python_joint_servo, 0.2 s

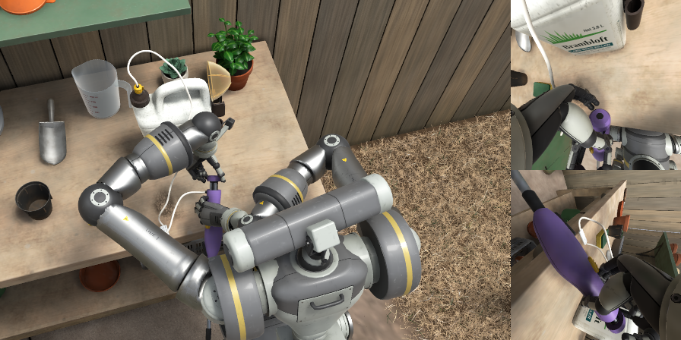R joints 93 3 -97 129 18 -96 25, 444 143 94, 73 -19 -66, 21 98 -5, 25, tips 14 17 104, 18 54 105, 5 56 105, -9 56 102, -22 51 91. L joints 119 44 -98 112 101 -95 108, 507 123 141, -54 -31 -78, -55 -57 61, 54, tips 12 -6 104, 20 -73 105, 6 -73 105, -8 -34 56, -18 -33 50. Torso joints 205. Camera -242 321 1556, 46 -19 -87, -29 -96 6
right.servo_j([1.631, 0.057, -1.689, 2.253, 0.317, -1.670, 0.445])
right.gripper.move(0.025)
right.move_thumb(0.014, 0.017, 0.104)
right.move_index(0.018, 0.054, 0.105)
right.move_middle(0.005, 0.056, 0.105)
right.move_ring(-0.009, 0.056, 0.102)
right.move_little(-0.022, 0.051, 0.091)
left.servo_j([2.078, 0.765, -1.703, 1.953, 1.770, -1.652, 1.877])
left.gripper.move(0.054)
left.move_thumb(0.012, -0.006, 0.104)
left.move_index(0.020, -0.073, 0.105)
left.move_middle(0.006, -0.073, 0.105)
left.move_ring(-0.008, -0.034, 0.056)
left.move_little(-0.018, -0.033, 0.050)
torso.move(0.205)

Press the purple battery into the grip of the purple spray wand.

right.servo_j([1.630, 0.059, -1.684, 2.254, 0.322, -1.668, 0.445])
right.gripper.move(0.010)
right.move_thumb(0.016, 0.065, 0.077)
right.move_index(0.016, 0.027, 0.092)
right.move_middle(0.004, 0.041, 0.099)
right.move_ring(-0.009, 0.050, 0.101)
right.move_little(-0.022, 0.047, 0.090)
left.servo_j([2.082, 0.743, -1.695, 1.912, 1.777, -1.665, 1.850])
